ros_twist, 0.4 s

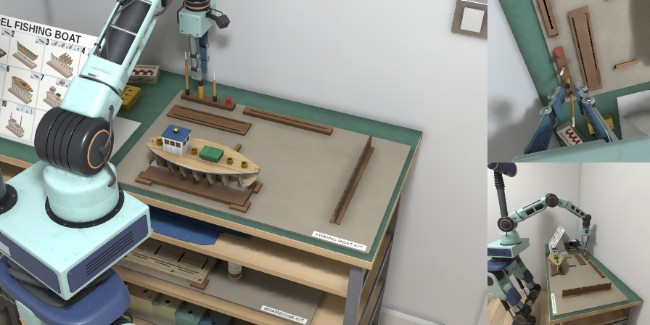R 622 241 914, 0 0 -100, -96 -29 0, 26. Camera -630 -931 2017, 60 49 -64, 64 -77 0

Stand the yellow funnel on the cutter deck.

twist: {linear: {x: 0.005, y: 0.003, z: -0.015}, angular: {x: 0.00, y: 0.00, z: 0.00}}
gripper: {position: 0.026}
